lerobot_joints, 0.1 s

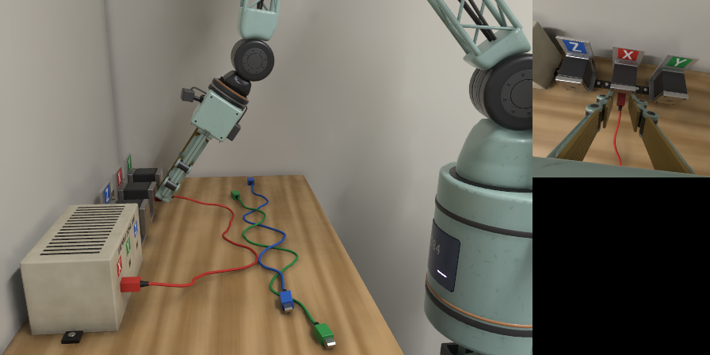R joints 16 35 137 -20 -26 5, 721 -141 75, 56 0 -83, 0 -100 0, 35. Torso joints 155. Base. Camera 598 881 413, -9 -95 -30, -100 9 0
{"j1.pos": 15.6, "j2.pos": 34.5, "j3.pos": 136.9, "j4.pos": -19.6, "j5.pos": -26.1, "j6.pos": 4.8, "grip.pos": 20, "t1.pos": 154.7, "forward.pos": 0.0, "left.pos": 0.0, "turn_left.pos": 0.0}

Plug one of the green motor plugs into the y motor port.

{"j1.pos": 15.3, "j2.pos": 32.6, "j3.pos": 138.2, "j4.pos": -16.9, "j5.pos": -25.5, "j6.pos": 4.4, "grip.pos": 26, "t1.pos": 154.8, "forward.pos": 0.0, "left.pos": 0.0, "turn_left.pos": 0.0}
